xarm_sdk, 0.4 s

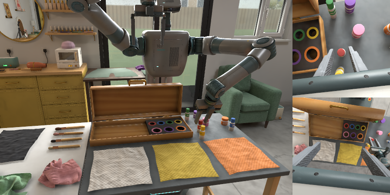R 405 -179 511, 0 0 -100, 0 100 0, 128. L 439 131 75, -43 -1 -90, -1 100 0, 46. Base. Camera 1376 -341 600, -92 15 -36, 16 99 1
right.set_servo_cartesian([405.3, -178.8, 511.2, 180.0, -0.1, 180.0])
right.set_gripper_position(850)
left.set_servo_cartesian([438.5, 131.2, 74.9, -179.8, -25.4, -179.7])
left.set_gripper_position(305)
base.move(0.0, 0.0, 0.0)

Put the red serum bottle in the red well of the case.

right.set_servo_cartesian([405.2, -179.0, 510.9, 180.0, -0.1, 180.0])
left.set_servo_cartesian([438.3, 131.1, 52.3, -179.9, -25.1, -179.6])
base.move(0.1, 0.0, 0.0)
